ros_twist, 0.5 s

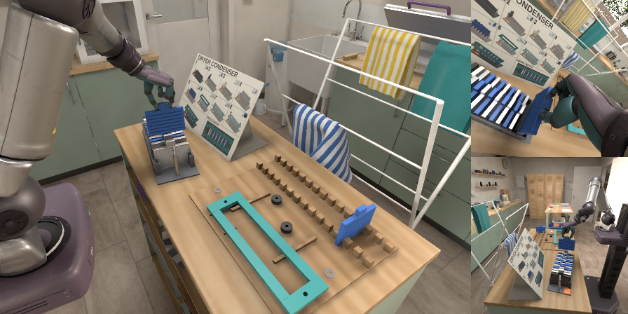R 419 362 235, 1 -1 -100, 100 -6 1, 14, tips 17 27 124, 16 66 125, 7 45 62, -10 43 56, -22 42 51. Base. Camera 257 -480 639, 35 72 -59, 90 -44 0

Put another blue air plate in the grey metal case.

twist: {linear: {x: -0.001, y: -0.001, z: -0.131}, angular: {x: 0.00, y: 0.00, z: 0.02}}
gripper: {position: 0.000}
thumb: {thumb_x: 0.000, thumb_y: 0.000, thumb_z: 0.000}
index: {index_x: 0.000, index_y: 0.000, index_z: 0.000}
middle: {middle_x: 0.000, middle_y: 0.000, middle_z: 0.000}
ring: {ring_x: 0.000, ring_y: 0.000, ring_z: 0.000}
little: {little_x: 0.000, little_y: 0.000, little_z: 0.000}
cmd_vel: {linear: {x: 0.000, y: 0.000}, angular: {z: 0.000}}
